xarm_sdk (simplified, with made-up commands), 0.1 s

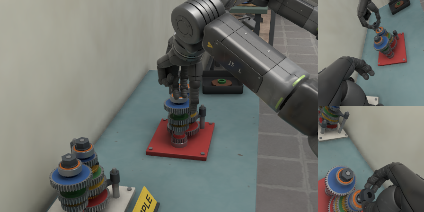R 522 6 1029, 0 0 -100, 91 42 0, 22, tips 15 27 124, 24 64 126, 6 65 125, -10 42 56, -22 42 51. L 462 306 1079, -1 0 -100, -49 87 0, 60, tips 15 -9 124, 24 -84 126, 6 -85 126, -10 -40 66, -22 -39 60. Base. Camera 326 1105 1435, 22 -88 -42, -97 -23 -2
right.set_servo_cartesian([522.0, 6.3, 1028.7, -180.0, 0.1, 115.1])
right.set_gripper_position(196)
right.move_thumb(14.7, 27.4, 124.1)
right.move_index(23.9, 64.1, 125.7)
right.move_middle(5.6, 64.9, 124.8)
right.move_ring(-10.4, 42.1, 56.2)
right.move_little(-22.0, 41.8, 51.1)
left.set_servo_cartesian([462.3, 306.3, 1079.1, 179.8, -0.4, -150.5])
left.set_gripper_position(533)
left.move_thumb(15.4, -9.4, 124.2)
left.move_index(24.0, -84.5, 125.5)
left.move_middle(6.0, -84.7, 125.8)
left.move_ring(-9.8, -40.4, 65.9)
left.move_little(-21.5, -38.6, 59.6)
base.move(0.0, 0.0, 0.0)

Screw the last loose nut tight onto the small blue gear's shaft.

right.set_servo_cartesian([521.9, 4.5, 1028.6, -180.0, 0.1, 115.1])
right.set_gripper_position(65)
right.move_thumb(15.8, 40.3, 120.2)
right.move_index(22.7, 56.2, 123.6)
right.move_middle(5.5, 60.0, 123.0)
right.move_ring(-10.5, 42.3, 55.9)
right.move_little(-21.6, 41.9, 51.2)
left.set_servo_cartesian([462.9, 305.3, 1079.7, 179.8, -0.4, -150.5])
left.set_gripper_position(536)
left.move_thumb(15.8, -9.3, 124.0)
left.move_index(23.9, -84.7, 125.5)
left.move_middle(6.0, -84.9, 125.8)
left.move_ring(-9.9, -40.5, 66.0)
left.move_little(-21.3, -38.6, 59.6)
base.move(0.1, 0.0, 0.0)
